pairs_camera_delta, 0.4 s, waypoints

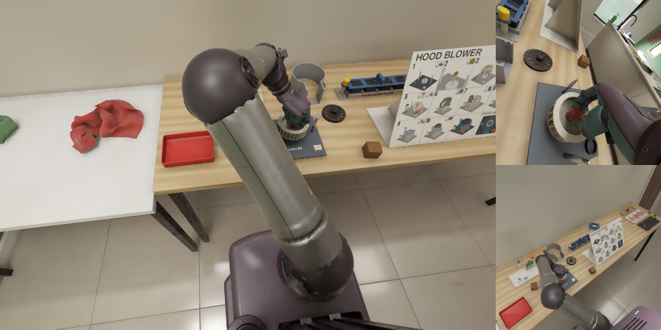R 154 -148 754, 1 52 85, 93 31 -20, 13, tips 7 34 122, 25 62 125, 6 62 124, -10 43 56, -22 42 51. Base. Camera 646, 0 -52 -86

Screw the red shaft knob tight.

position x=-2 y=+1 z=+0 rotation rx=-0.4 ry=-0.2 rz=+0.5 grip=+4 thumb thumb_x=-1 thumb_y=-3 thumb_z=-1 index index_x=-1 index_y=+3 index_z=-1 middle middle_x=-1 middle_y=+4 middle_z=+0 ring ring_x=+0 ring_y=-1 ring_z=+1 little little_x=+1 little_y=-1 little_z=+1 | base forward=-1 left=+1 turn_left=+0.0
